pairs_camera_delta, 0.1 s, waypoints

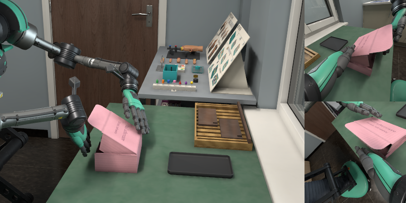R -286 105 1182, -77 33 55, 64 31 71, 30, tips 56 104 74, 27 143 97, 5 154 102, -18 145 97, -40 123 85. L -111 88 1357, -41 91 -2, -64 -27 72, 29, tips 55 -104 74, 27 -143 97, 4 -153 103, -18 -145 97, -40 -121 88. Base. Camera 603, 2 -94 -34

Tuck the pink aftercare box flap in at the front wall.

R: position x=-25 y=-70 z=-9 rotation rx=+0.1 ry=-0.1 rz=+0.1 grip=-1 thumb thumb_x=+0 thumb_y=+0 thumb_z=+0 index index_x=+0 index_y=-1 index_z=+1 middle middle_x=+0 middle_y=+0 middle_z=-1 ring ring_x=+0 ring_y=-1 ring_z=+0 little little_x=+0 little_y=+0 little_z=+0 | L: position x=+3 y=+7 z=-26 grip=-1 thumb thumb_x=+0 thumb_y=-1 thumb_z=+0 index index_x=+0 index_y=+0 index_z=-1 middle middle_x=+0 middle_y=-1 middle_z=-2 ring ring_x=+0 ring_y=+0 ring_z=+0 little little_x=+0 little_y=-2 little_z=-3 | base forward=+0 left=+0 turn_left=+0.0
